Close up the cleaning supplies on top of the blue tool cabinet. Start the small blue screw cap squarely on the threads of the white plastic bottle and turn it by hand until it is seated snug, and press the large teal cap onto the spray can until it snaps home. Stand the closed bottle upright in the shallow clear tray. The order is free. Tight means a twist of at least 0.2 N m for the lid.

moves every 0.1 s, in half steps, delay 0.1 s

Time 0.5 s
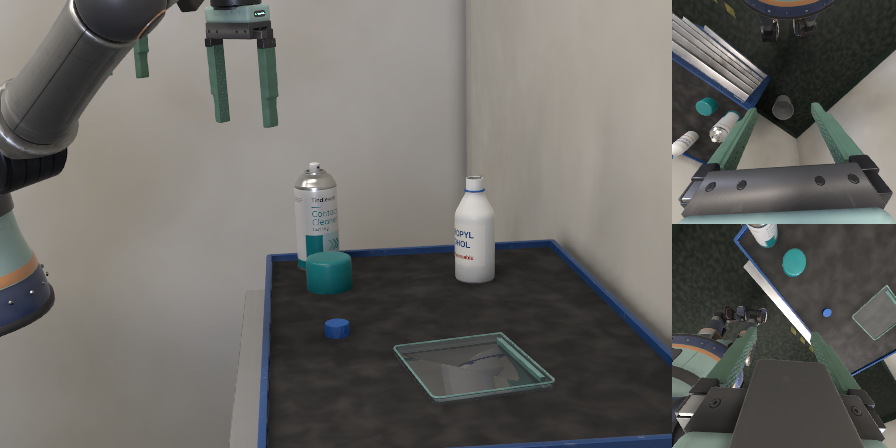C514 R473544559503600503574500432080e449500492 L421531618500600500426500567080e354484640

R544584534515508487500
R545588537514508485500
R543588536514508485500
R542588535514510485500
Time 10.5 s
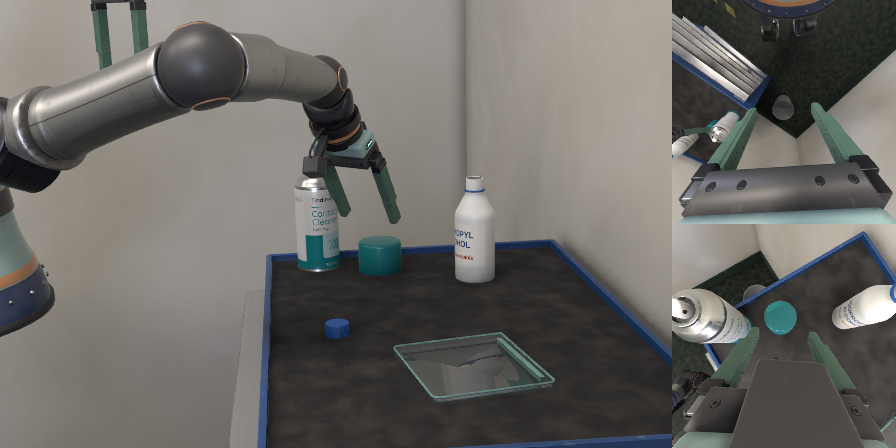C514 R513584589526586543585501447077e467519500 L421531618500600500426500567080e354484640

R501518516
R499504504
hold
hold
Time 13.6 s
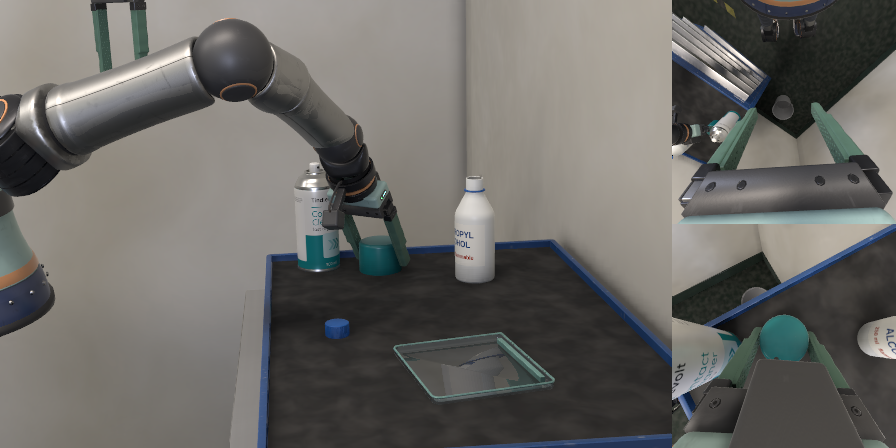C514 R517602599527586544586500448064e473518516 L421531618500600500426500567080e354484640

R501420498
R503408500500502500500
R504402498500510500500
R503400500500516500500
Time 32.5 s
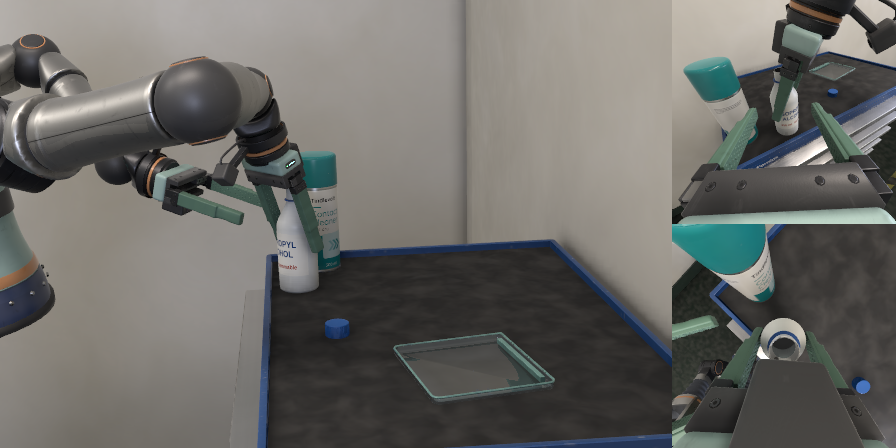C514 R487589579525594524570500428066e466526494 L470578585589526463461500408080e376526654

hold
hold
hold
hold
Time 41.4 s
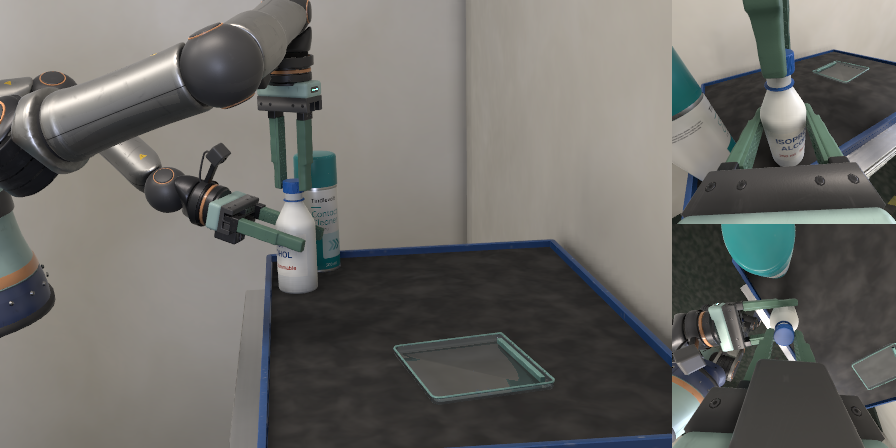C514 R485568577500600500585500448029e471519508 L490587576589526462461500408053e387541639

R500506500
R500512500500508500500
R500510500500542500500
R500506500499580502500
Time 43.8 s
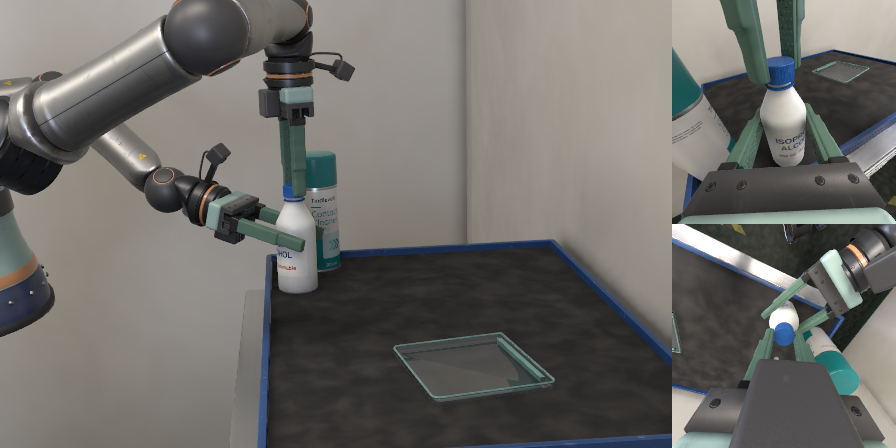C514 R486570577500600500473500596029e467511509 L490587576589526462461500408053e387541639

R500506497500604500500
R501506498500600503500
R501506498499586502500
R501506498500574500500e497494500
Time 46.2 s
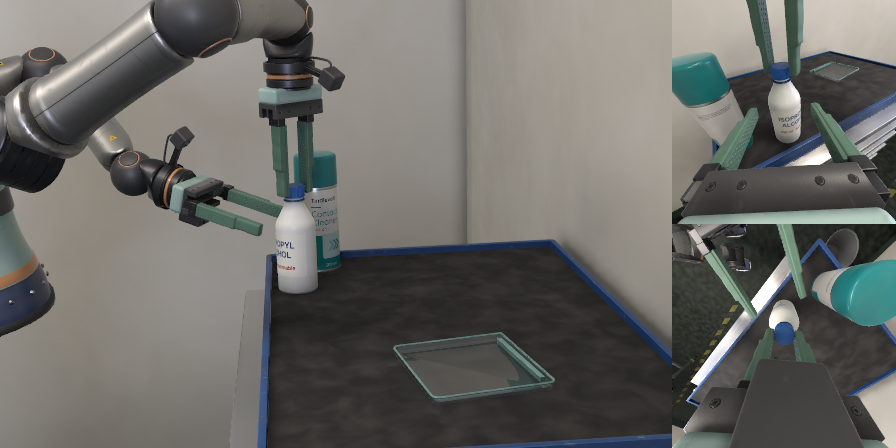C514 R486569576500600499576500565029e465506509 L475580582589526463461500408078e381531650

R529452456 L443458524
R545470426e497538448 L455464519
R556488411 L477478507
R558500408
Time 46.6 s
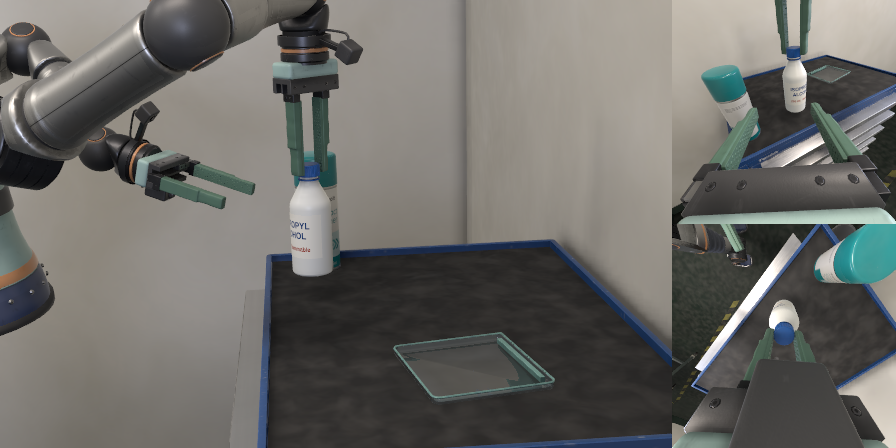C514 R493561565500600500576500565029e463509502 L464572587589526463461500408078e372522658

R556504407500500497500
R558504406
R558504406
R556504407e491530475
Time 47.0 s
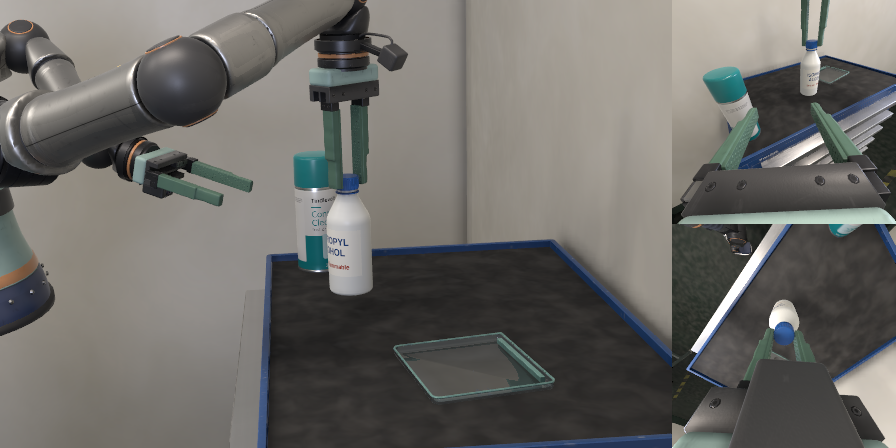C514 R505562544500600501576500565029e463521492 L463572587589526462461500408078e371521658

R556504407e487510480
R556502407e484490485
R558502406e483472492
R559500404498500496500e488470499
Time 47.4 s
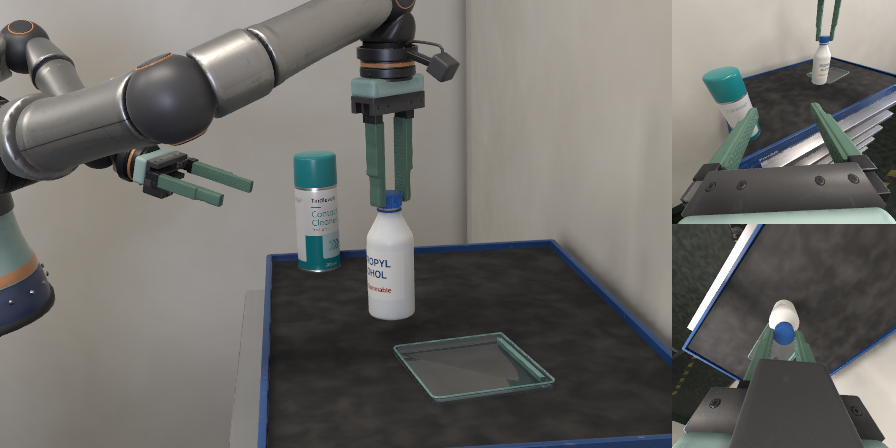C514 R517564524499600501576501565029e460525487 L464572587589526462461500408078e371521658

R559500407e498478509
R557500413
R546500430
R532498452
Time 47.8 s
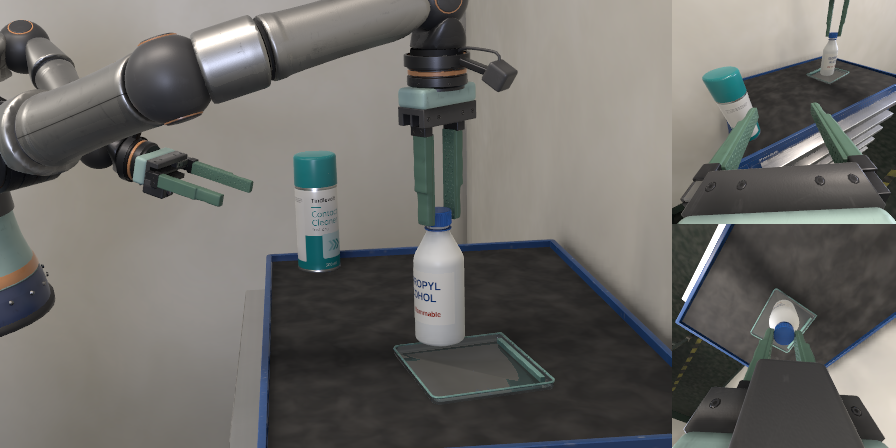C514 R528565505499600501576500565029e460520489 L464572587589526462461500408078e371521658

R520496475
hold
R501498498
hold
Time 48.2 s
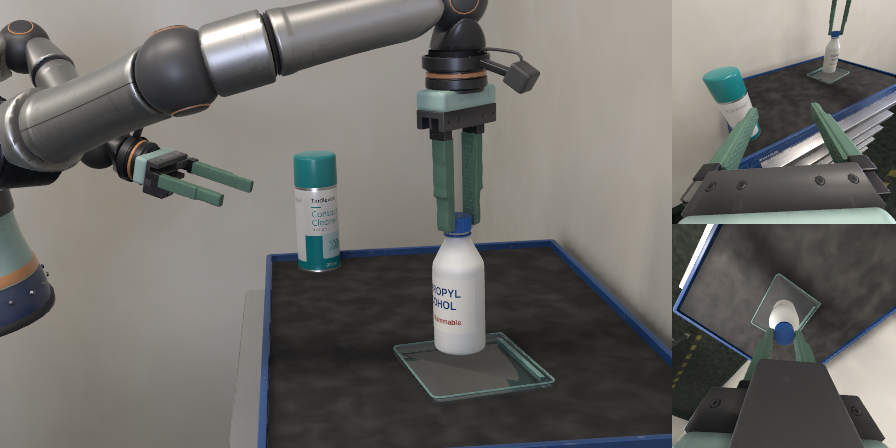C514 R531565500500600500576500565029e462519492 L464572587589526462461500408078e371521658

hold
hold
R500510500
R500520500
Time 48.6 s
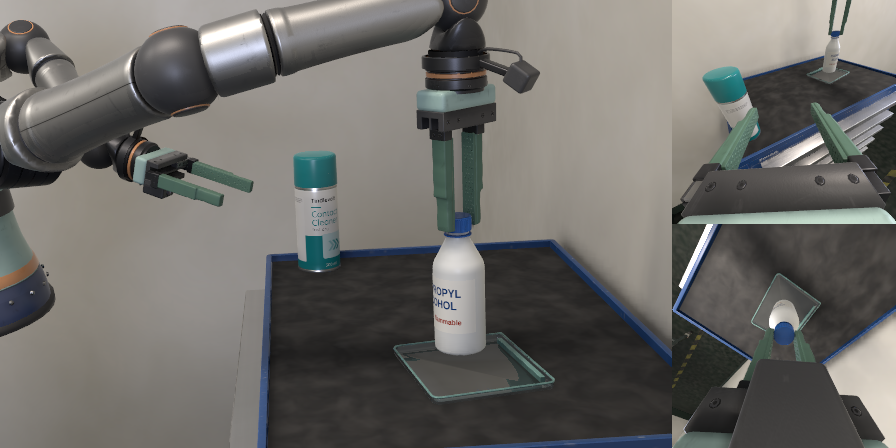C514 R531565500500600500576500565029e462519492 L464572587589526462461500408078e371521658

R500522500
R500518500
R500510500
hold
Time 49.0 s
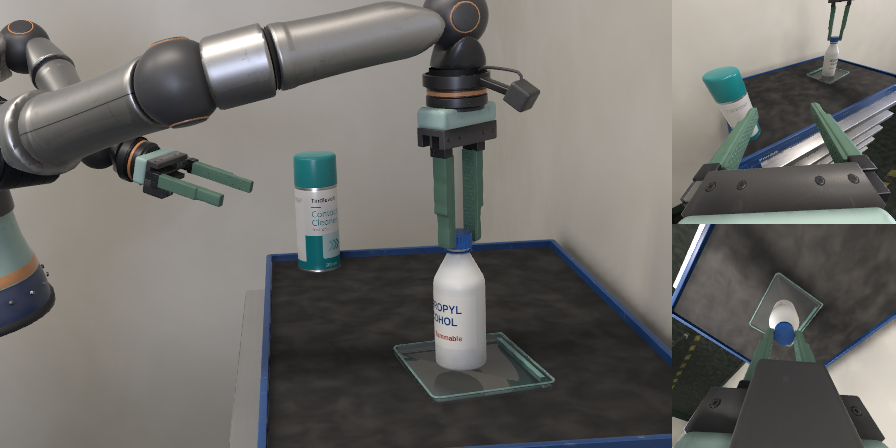C514 R532570500500600500576500565029e462521491 L464572587589526462461500408078e371521658

hold
hold
R498502499
R498506499
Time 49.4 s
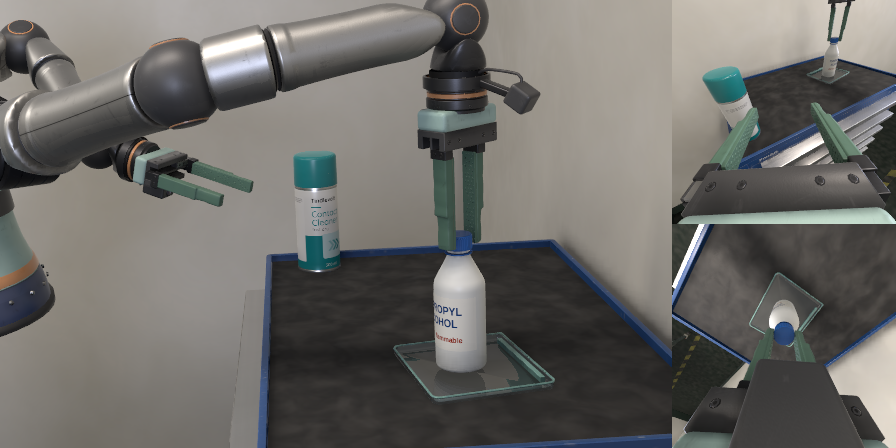C514 R532570500500600500576500565029e462522491 L464572587589526462461500408078e371521658

hold
hold
hold
R500506500500500500523
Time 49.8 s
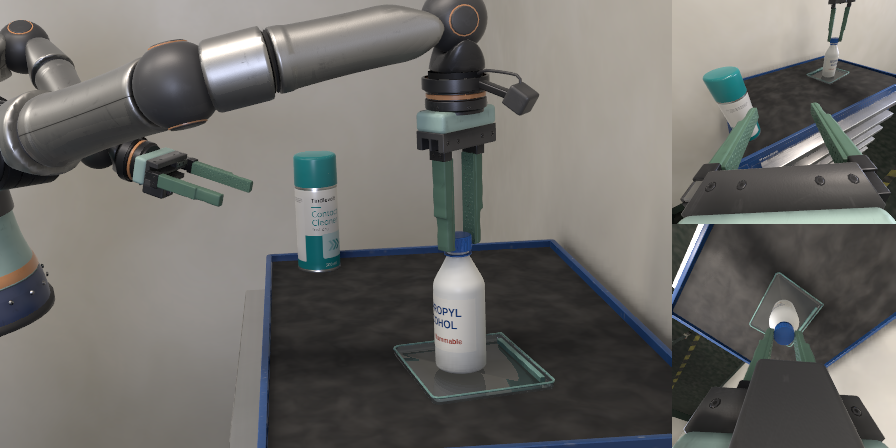C514 R531570500500600500576500565029e462522490 L463572587589526462461500408078e371521658

L500500500
hold
hold
hold
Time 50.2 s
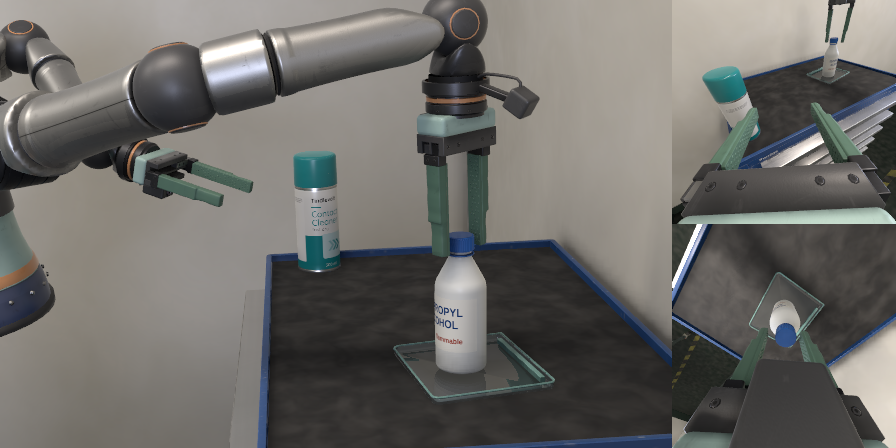C514 R532571500500600500576500565051e462522490 L464572587589526462461500408078e371521658

hold
R499480502
R496448502
R481434505
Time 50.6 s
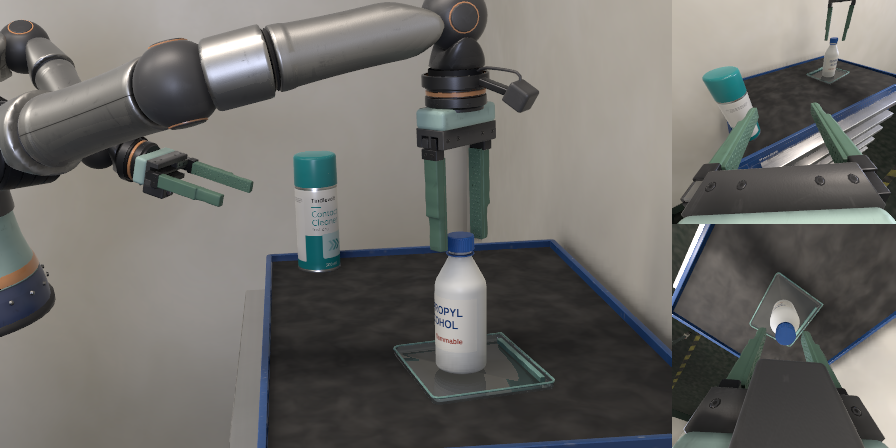C514 R531568500500600500576500565052e462522490 L464572587589526462461500408078e371521658

R460444509
R444454510e465490463
R437466512e456482461
R434474517e450470467
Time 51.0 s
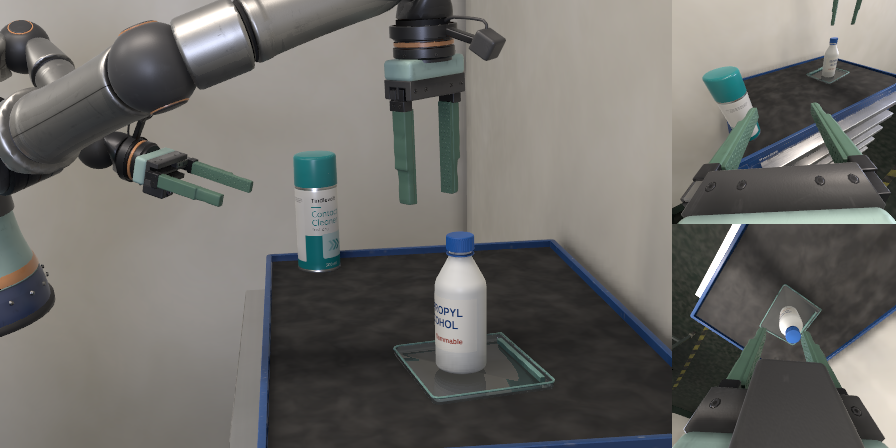C514 R522556502501600500576499565052e457517487 L463572587589526462461500408078e371521658

R453484512500502503500e462474481
R479494504
hold
hold
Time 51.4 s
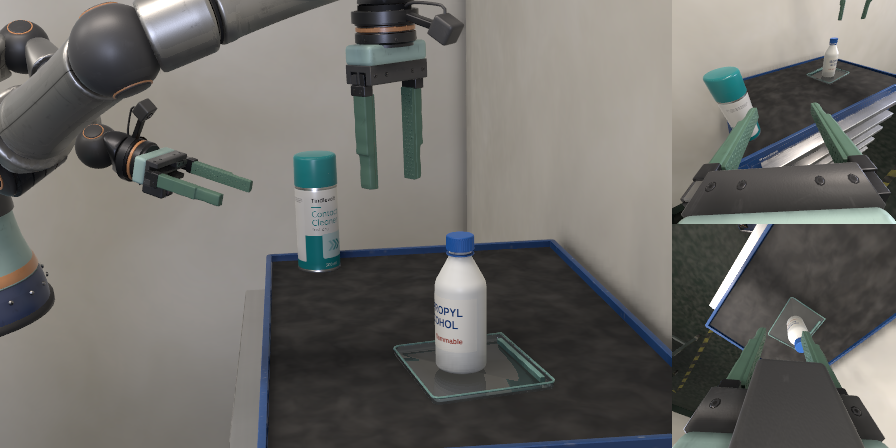C514 R514553504500600500576500565052e449512482 L463572587589526462461500408078e371521658

hold
hold
hold
hold
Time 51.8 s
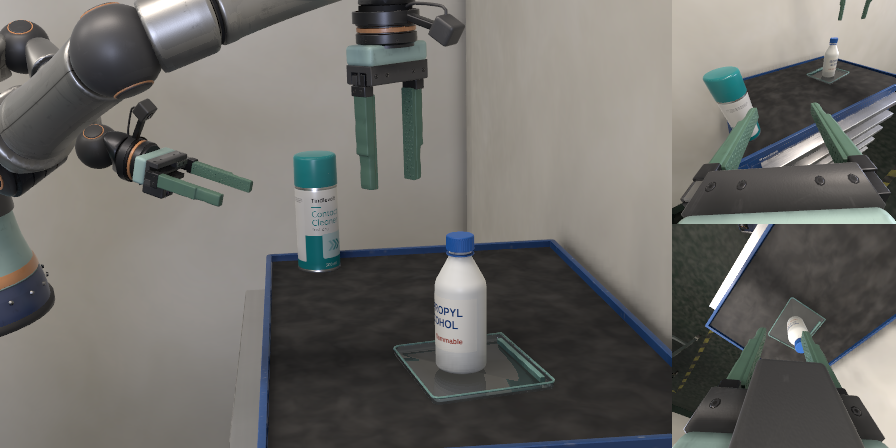C514 R514553504500600500576500565052e449512482 L463572587589526462461500408078e371521658

hold
hold
hold
hold
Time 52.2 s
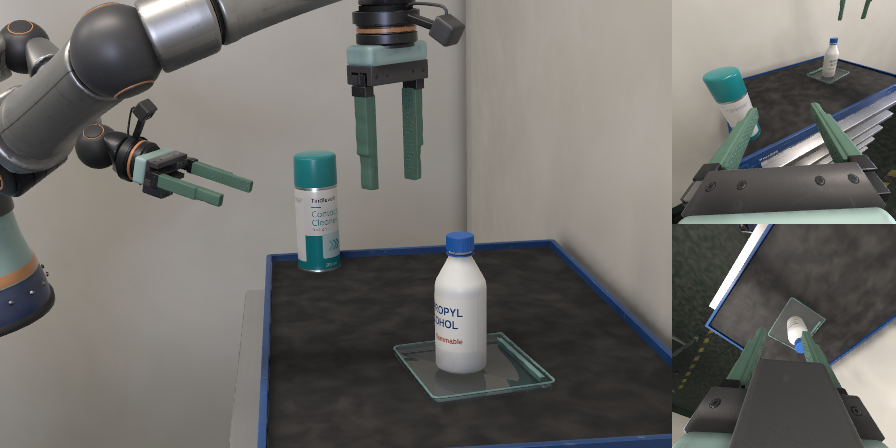C514 R514553504500600500576500565052e449512482 L463572587589526462461500408078e371521658

hold
hold
hold
hold
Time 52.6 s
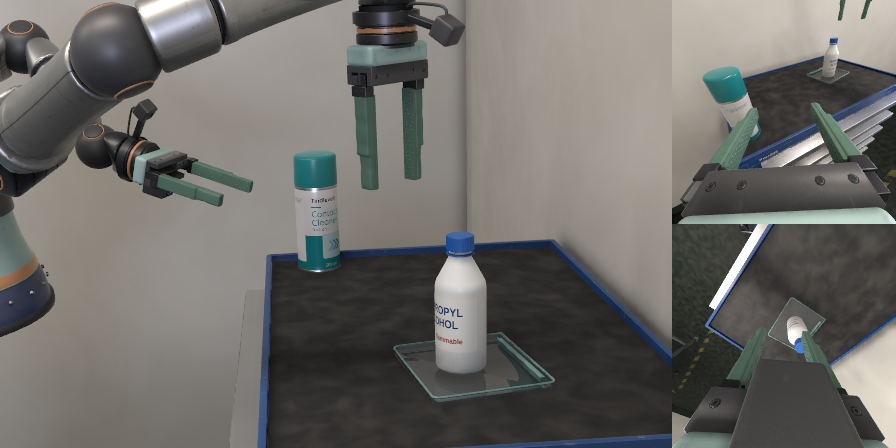C514 R514553504500600500576500565052e449512482 L463572587589526462461500408078e371521658

done
